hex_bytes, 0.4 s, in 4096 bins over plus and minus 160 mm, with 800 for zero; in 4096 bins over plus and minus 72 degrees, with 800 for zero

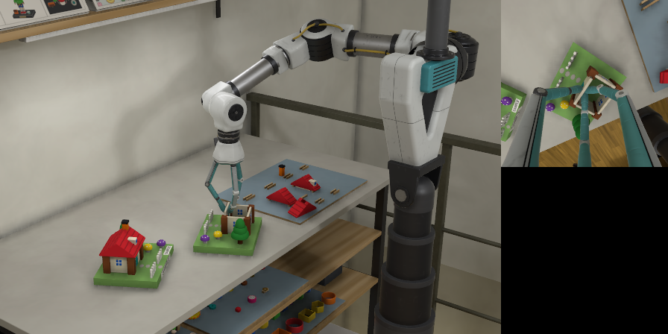R -59 924 2002, -1 100 1, 99 1 -11, 1, tips 0 -11 199, 4 3 199, -4 3 199. Base. Camera 1001, 0 37 93, 100 0 0

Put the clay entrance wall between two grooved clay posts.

8027FF872800800800F79800800800800800800800800800800800800
